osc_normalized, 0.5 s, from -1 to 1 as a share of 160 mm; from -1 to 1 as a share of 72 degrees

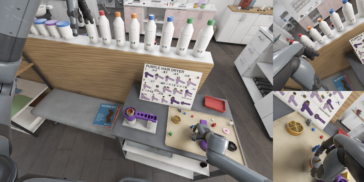R 442 -343 894, 3 0 -100, 98 -20 3, 16, tips 16 23 123, 25 68 125, 6 44 69, -13 40 61. L 562 251 1471, 0 0 -100, -100 0 0, 96, tips 17 13 122, 29 -106 123, 6 -107 125, -18 -107 121. Base. Camera 128 8 1624, 66 7 -75, 10 -99 0

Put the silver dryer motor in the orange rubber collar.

[-0.004, 0.001, 0.170, 0.000, 0.000, 0.000, 0.98, 0.004, 0.024, -0.006, 0.000, -0.022, -0.008, 0.000, 0.001, -0.030, -0.001, 0.007, -0.025, 0.000, 0.000, 0.000, 0.000, 0.000, 0.000, -1.00, 0.000, 0.000, 0.000, 0.000, 0.000, 0.000, 0.000, 0.000, 0.000, 0.000, 0.000, 0.000, 0.000, 0.000, 0.000]
